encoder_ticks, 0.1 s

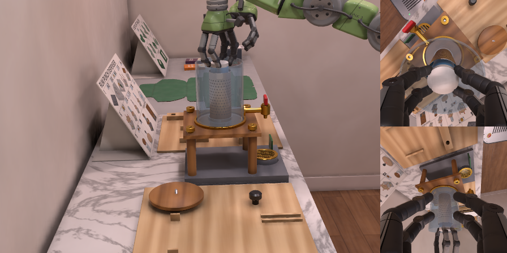R joints 15 37 64 15 102 -151 -107, 639 -197 339, 9 57 -81, -99 15 0, 31, tips 19 -24 146, 18 23 146, -18 24 146, -18 -24 147. L joints -15 67 31 16 61 -149 -49, 674 38 337, -1 0 -100, 57 82 -1, 32, tips 20 23 146, 18 -25 146, -18 -25 146, -18 23 145. Torso joints 830. Base. Camera 483 1518 697, 18 -92 -35, -98 -17 -4
2219,2465,2776,2220,3205,332,833,31,19,-24,146,18,23,146,-18,24,146,-18,-24,147,1879,2805,2398,2226,2745,353,1493,32,20,23,146,18,-25,146,-18,-25,146,-18,23,145,830,0,0,2048

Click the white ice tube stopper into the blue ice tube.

2219,2466,2774,2220,3204,332,833,31,19,-24,146,18,24,146,-18,23,146,-18,-23,146,1879,2800,2395,2231,2742,357,1490,18,19,13,143,18,-9,141,-18,-10,142,-18,10,141,830,0,0,2048
